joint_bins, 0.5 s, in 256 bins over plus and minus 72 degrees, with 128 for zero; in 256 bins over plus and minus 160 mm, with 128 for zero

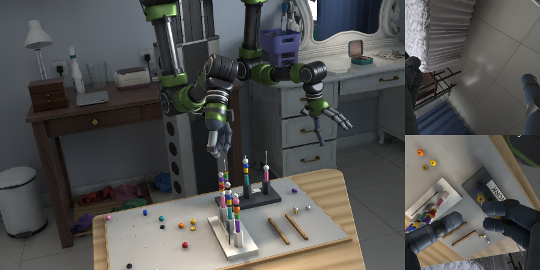R joints 6 2 121 -29 -94 -140, 479 -319 182, 1 0 -100, -56 83 0, 23, tips 0 -21 130, 12 19 131, -12 19 131. L joints 0 -18 119 -2 -100 -3, 438 224 68, 66 0 -76, -75 6 -65, 126, tips 0 75 145, 12 -74 147, -12 -74 147. Torso joints 641. Base. Camera 1346 -957 670, -77 52 -37, 59 81 -9

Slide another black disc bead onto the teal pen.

151 127 107 127 146 140 46 128 128 128 128 128 128 128 128 128 128 128 128 128 128 128 255 128 128 128 128 128 128 128 128 128 128 128 128 128
